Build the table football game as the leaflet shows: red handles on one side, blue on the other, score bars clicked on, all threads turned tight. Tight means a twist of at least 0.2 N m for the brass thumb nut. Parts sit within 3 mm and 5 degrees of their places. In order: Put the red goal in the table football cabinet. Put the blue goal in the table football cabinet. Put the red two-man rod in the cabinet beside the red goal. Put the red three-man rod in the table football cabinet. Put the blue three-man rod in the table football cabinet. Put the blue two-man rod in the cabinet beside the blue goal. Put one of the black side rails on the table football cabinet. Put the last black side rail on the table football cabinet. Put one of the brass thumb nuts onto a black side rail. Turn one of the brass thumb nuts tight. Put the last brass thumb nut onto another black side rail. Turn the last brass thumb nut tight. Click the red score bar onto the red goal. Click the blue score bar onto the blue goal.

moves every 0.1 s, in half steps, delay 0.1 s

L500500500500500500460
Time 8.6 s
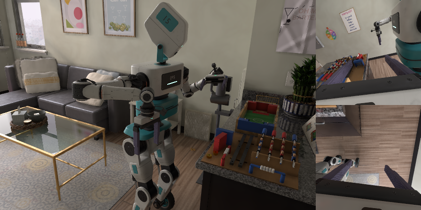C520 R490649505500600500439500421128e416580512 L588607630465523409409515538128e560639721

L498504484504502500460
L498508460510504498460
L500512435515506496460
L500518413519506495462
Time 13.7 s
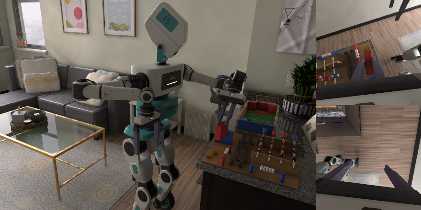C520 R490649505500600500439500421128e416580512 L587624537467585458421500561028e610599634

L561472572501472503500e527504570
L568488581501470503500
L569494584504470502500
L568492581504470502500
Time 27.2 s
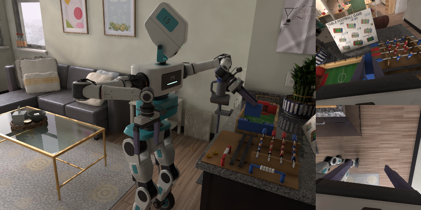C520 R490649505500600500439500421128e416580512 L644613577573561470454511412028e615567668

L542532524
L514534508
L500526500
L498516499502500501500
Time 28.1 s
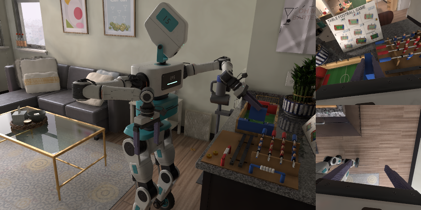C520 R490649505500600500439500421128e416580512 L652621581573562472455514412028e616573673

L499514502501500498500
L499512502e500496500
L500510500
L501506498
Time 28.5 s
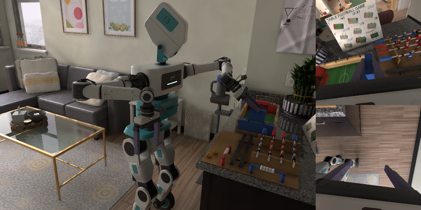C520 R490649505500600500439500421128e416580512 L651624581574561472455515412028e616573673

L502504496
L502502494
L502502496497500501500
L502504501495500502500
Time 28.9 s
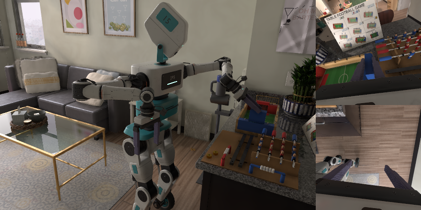C520 R490649505500600500439500421128e416580512 L652625581574562473455514412028e616573673

L502506505490500502500
L504510506489500504500
L502514505489500504500
L499516506490500502500
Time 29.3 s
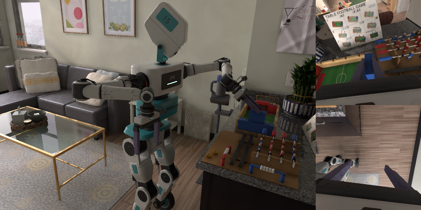C520 R490649505500600500439500421128e416580512 L652627582572562469455507411028e616576677

L499522506491500501500
L500528504492500499500
L498532504494500498500
L498534504496500498500
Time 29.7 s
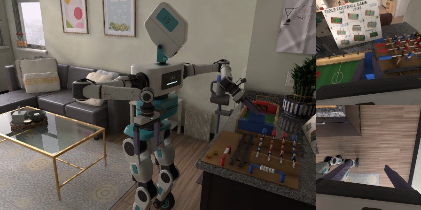C520 R490649505500600500439500421128e416580512 L652632583572559464455502411028e616580680

L499534502
L499530502
L500522500
L500514500
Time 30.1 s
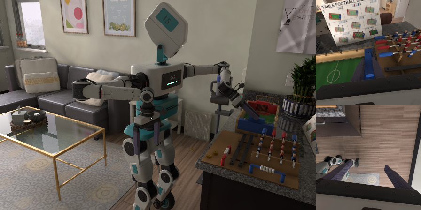C520 R490649505500600500439500421128e416580512 L652639583572559464455501411028e616584680

L500508500
hold
hold
L502502501500500500516
hold
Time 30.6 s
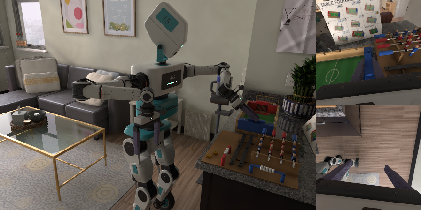C520 R490649505500600500439500421128e416580512 L652640583572559464455501411028e616584680

hold
L500500500
L500494500
L497474501e498482504
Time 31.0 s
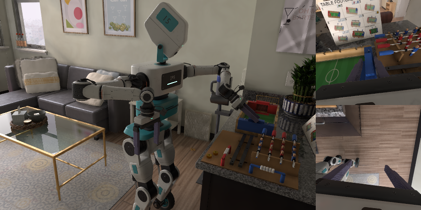C520 R490649505500600500439500421128e416580512 L652641584572559464455501411044e616584680

L495456502e497472507
L487450505
L483458508
L491476505
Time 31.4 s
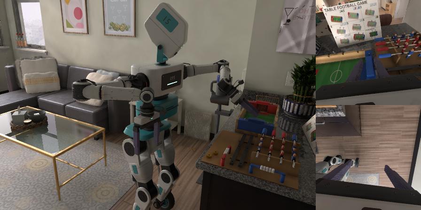C520 R490649505500600500439500421128e416580512 L650630585572559464455501411044e615579682

L497494501
hold
hold
B501500499
B505500490
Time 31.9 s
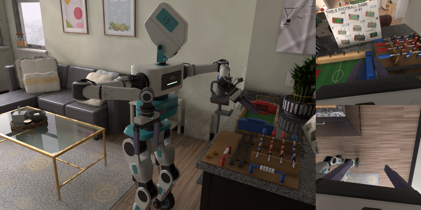C520 R490649505500600500439500421128e416580512 L649630585572559464455501411044e615579682

B514500474
L502502496 B524499457
R499502497 B531498444
L500502496 B534498439
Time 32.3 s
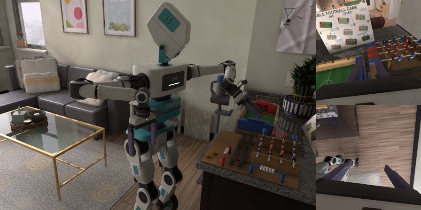C520 R483649500500600500430500429128e409580516 L651630560567559455444501417044e628579660

B533498441
B528499449
B520499461
B511500479
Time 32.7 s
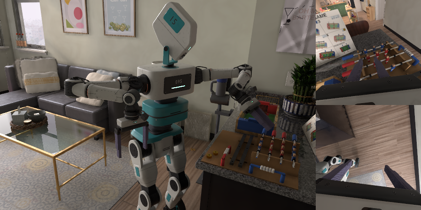C520 R472649495500600500419500441128e402580523 L647630526560559445432501427044e641579629

R499498502
R502498501 L502498505
hold
hold
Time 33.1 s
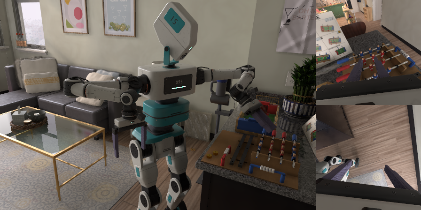C520 R472649495500600500419500442128e402580523 L647630526559559445431501427044e642579628

hold
hold
hold
L498498495500510500491
L497498488500520500500
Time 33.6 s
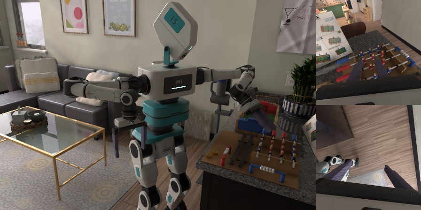C520 R472649494500600500419500442128e402580523 L647630525558559444430501428044e642579629

L496498483500528500500
L495496481500534500500
L494496478497538501500
L493498480497538501500
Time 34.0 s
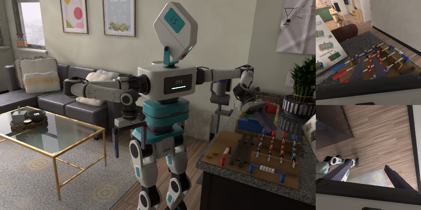C520 R472649494500600500419500442128e402580523 L646629522547559434418501443035e643580635

L494500482500538500500
L493500482500538500500e497492523
L493500482500538500500
L493500482500538500500
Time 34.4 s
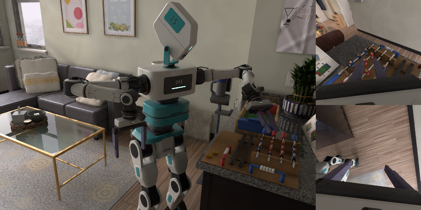C520 R472649494500600500419500442128e402580523 L645629517525559423405501469035e642580642

L492504483499538502500
L492504483500538500500
L494504484500536500500
L493506486500536500500
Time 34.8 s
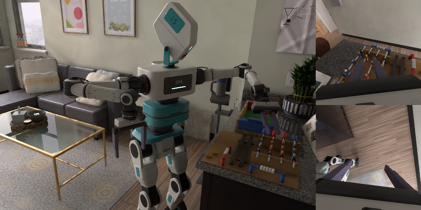C520 R472649494500600500419500442128e402580523 L643629514502559419400500497035e642579643

L491508485500538500500
L491508485498538499500
L490510487498538499500
L491512490500536500500
